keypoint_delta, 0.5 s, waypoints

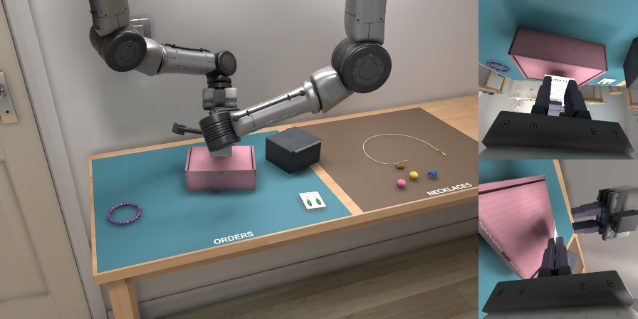R -51 519 965, -2 55 83, -2 -83 55, 0. L -57 531 1061, 1 82 -57, 100 0 2, 24. Base. Camera 650, 0 52 86, 100 1 0

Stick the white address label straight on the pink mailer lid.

R495507500501498502502506497 L501500500499500500499500500 B500500500
